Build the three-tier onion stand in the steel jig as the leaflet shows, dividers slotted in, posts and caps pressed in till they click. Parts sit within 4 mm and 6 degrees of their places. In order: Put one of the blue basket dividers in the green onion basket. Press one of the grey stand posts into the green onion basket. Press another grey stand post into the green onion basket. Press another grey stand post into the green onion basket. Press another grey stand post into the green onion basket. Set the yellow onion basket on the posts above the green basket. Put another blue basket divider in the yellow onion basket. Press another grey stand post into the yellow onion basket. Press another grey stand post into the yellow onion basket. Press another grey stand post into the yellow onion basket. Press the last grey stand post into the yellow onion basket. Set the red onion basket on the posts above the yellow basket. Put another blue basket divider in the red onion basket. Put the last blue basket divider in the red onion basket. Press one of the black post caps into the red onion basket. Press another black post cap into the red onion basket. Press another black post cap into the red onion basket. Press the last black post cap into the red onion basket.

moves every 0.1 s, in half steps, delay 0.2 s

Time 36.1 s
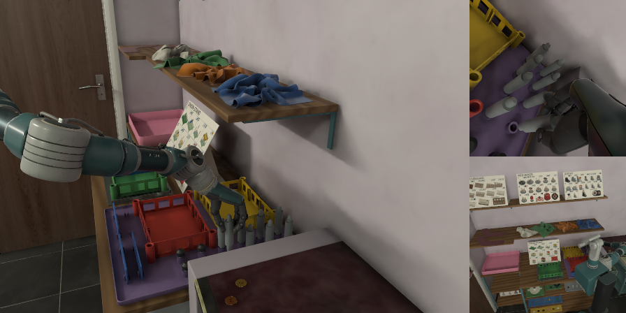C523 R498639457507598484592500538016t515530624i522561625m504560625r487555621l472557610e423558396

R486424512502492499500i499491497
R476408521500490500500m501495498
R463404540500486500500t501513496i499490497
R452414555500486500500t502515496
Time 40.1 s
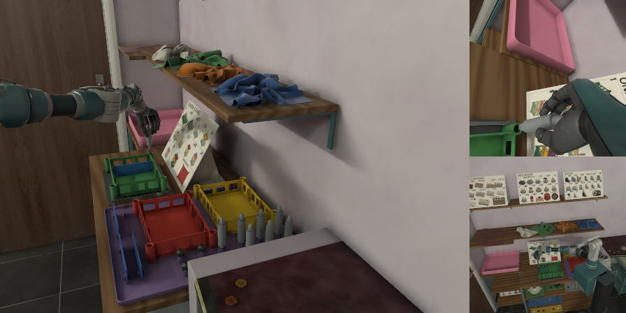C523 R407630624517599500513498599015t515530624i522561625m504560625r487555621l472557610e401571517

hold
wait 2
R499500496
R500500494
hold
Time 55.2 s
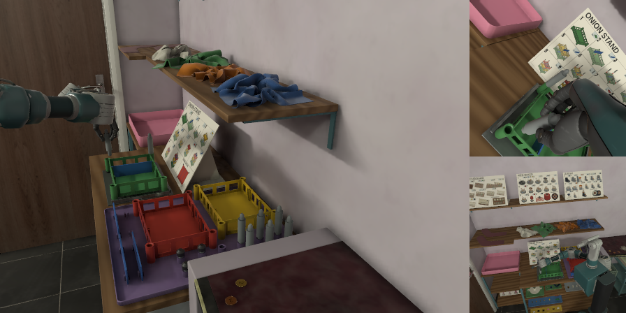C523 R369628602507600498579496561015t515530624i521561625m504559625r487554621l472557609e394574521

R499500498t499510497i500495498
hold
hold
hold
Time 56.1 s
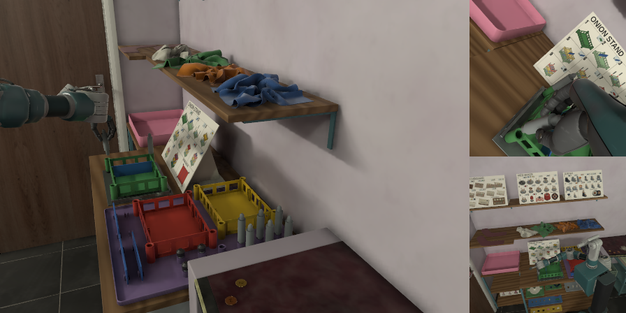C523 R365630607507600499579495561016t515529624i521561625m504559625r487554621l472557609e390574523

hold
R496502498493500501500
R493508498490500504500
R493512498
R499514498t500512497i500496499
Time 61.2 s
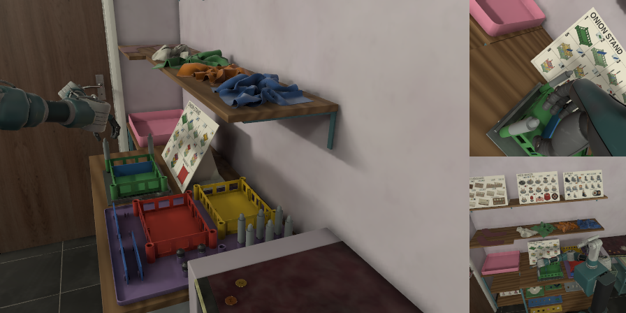C523 R368628604506600495579499561042t515518624i521574625m504575625r487575621l473577609e391580520

R581480419500512500500e585492439
R581482419500514500500e577500433
R581480419501514502500e573498428
R579484417500514500500e567496425
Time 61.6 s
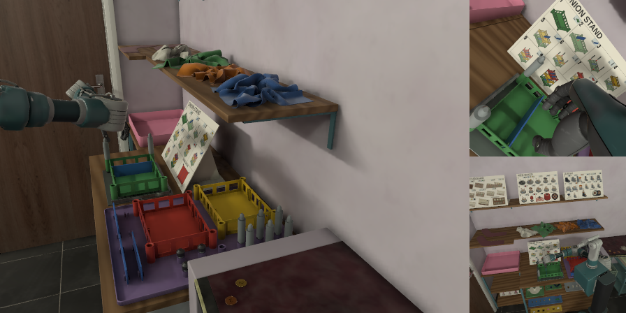C523 R383624589505600495584498554041t515518624i521574625m504575625r487575621l473577609e409576510

R578484419500516500500e560498423
R576484417500516500500e555496420
R575486416500516500500e553496414
R575486416500516500500e547492414
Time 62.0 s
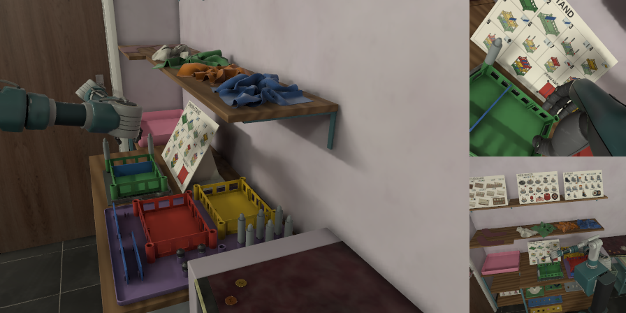C523 R400621573504600496589498545041t515518624i521574625m504575625r487575621l473577609e423575495

R574488417500516500500e541492411
R574490417500516500500e536490407
R574492414500518500500e531492404
R574492414501518502500e523492405
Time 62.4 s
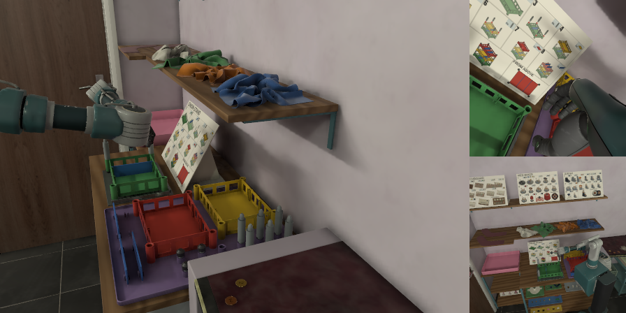C523 R416618556503600496594498535041t515518624i521574625m504575625r487575621l473577609e433574477

R574494414501516502500e518490402
R572498416500516500500e514488400
R574500414500516500500e507488401
R572502416500516500500e501488404
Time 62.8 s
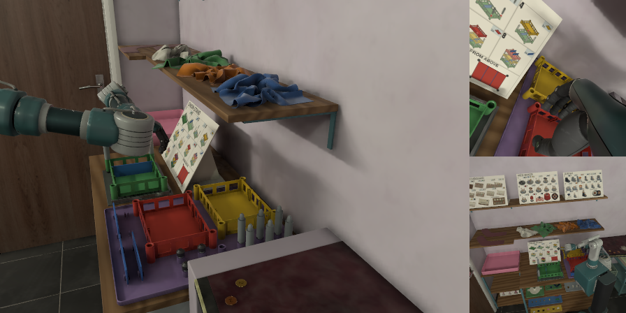C523 R432617538502600497597499523041t515518624i521574625m504575625r487575621l473577609e438572457

R574502414502516499500e495484406
R575506416502516499500
R576508417500516500500
R578510419501516502500
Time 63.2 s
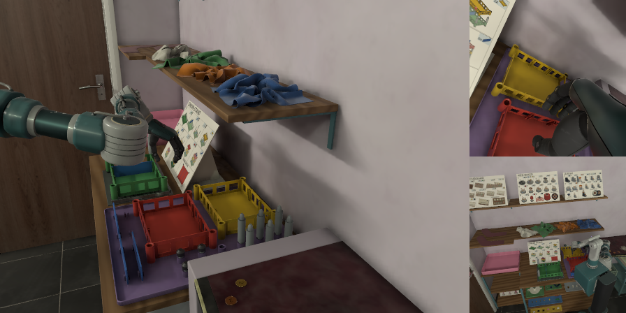C523 R448617521501600498599499512041t515518624i521574625m504575625r487575621l473577609e439569437

R576510420503516500500
R579512420502514499500
R579514420500514500500
R582516423500512500500
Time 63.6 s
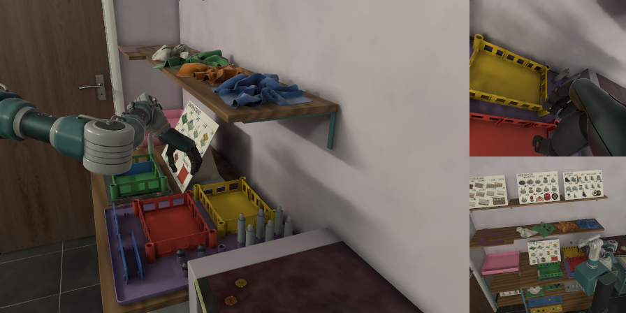C523 R464619504500600499600500501041t515518624i521574625m504575625r487575621l473577609e436567421

R580518425502512499500
R581518426502510499500
R581520426502508499500
R584522429
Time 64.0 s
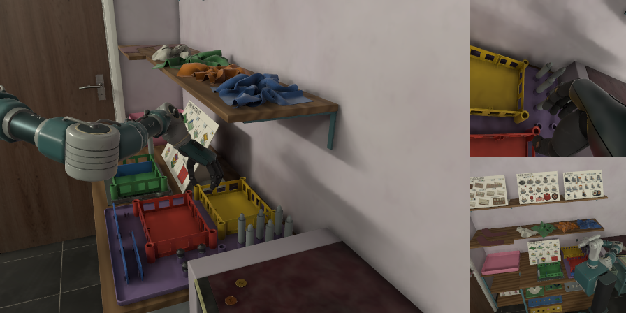C523 R481623488500600499600500492041t515518624i521574625m504575625r487575621l473577609e432565411

R583524430
R580528433499502498500
R575528437
R557530453e505502509
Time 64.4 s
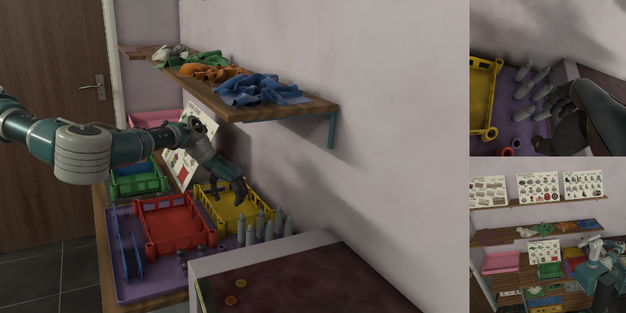C523 R499628474500600500599500489041t515518624i521574625m504575625r487575621l473577609e430565406

R537528470e504506510
R516516488e502508509
R505508496e504502507
R498500501e504498505
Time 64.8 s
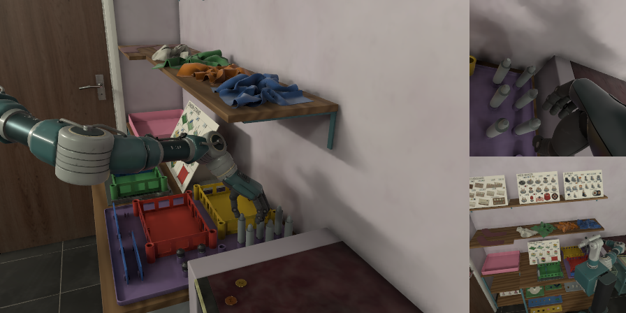C523 R512634463500600499599500488041t515518624i521574625m504575625r487575621l473577609e430566407

Re503500503
hold
hold
hold
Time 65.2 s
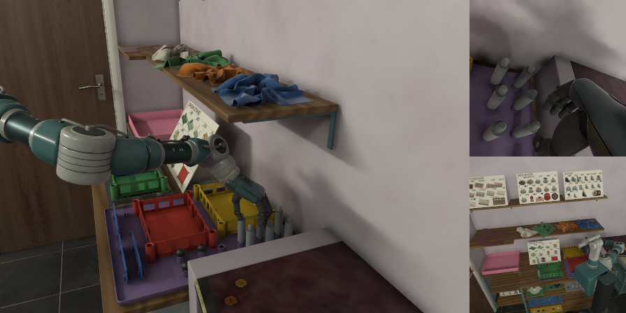C523 R513635463500600499599500488041t515518624i521574625m504575625r487575621l473577609e430566408

hold
R494498502
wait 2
R496498501
hold
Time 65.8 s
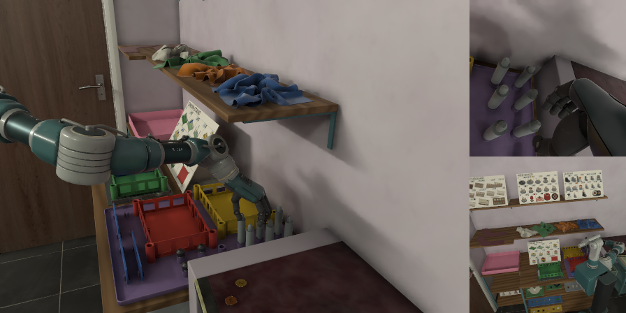C523 R512635463500600499599500488041t515518624i521574625m504575625r487575621l473577609e430566408

Rt500501500i500498500m500499500r500499500l500498500
R497512500t500504500i500495500m500495500r500496500l500494500
R497528500
R498546501501500502500t500504500i500495500m500495500r500496500l500495500
R498556501t500503500i500495500m500495500r500496500l500495500
R497554500t500503500i500495500m500495500r500496500l500495500
